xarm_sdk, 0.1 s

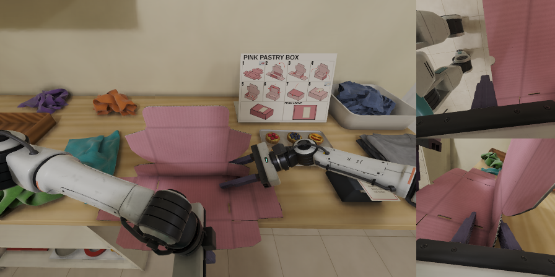R 479 -46 23, -1 88 -47, 99 9 15, 50. L 258 -3 -2, 0 -25 -97, 100 2 0, 0. Base. Camera 151 1 505, 73 1 -69, 1 -100 0
right.set_servo_cartesian([478.7, -46.1, 22.6, 162.7, -60.4, 110.3])
right.set_gripper_position(330)
left.set_servo_cartesian([257.7, -2.7, -2.5, -179.9, 14.8, 91.2])
left.set_gripper_position(0)
base.move(0.0, 0.0, 0.0)

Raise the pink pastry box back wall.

right.set_servo_cartesian([471.8, -46.3, 3.6, 163.6, -58.4, 109.9])
right.set_gripper_position(332)
left.set_servo_cartesian([265.2, -2.7, -3.3, -179.8, 14.9, 91.2])
left.set_gripper_position(3)
